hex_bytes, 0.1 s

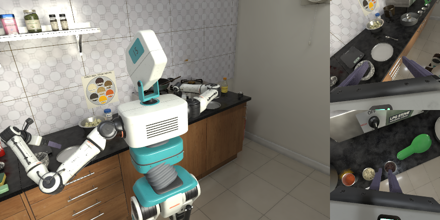R 60 743 1664, -2 94 33, 100 0 7, 23. L -692 618 1038, 10 68 73, 97 8 -21, 128. Base. Camera 849, -2 40 92, 100 6 0

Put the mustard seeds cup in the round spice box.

8037FF845800800800D17800800800800800800000800800800
